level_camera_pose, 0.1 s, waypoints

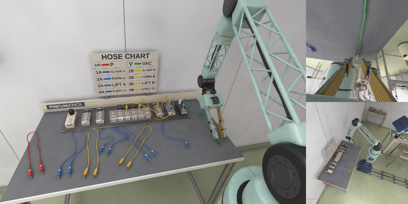R 425 675 694, 18 64 -75, 97 0 23, 38. Base. Camera 721, 3 56 83, 100 -5 0
R606669423518564425597500523038 B500500500

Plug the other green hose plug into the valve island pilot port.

R607672422516565425598500521023 B500501500
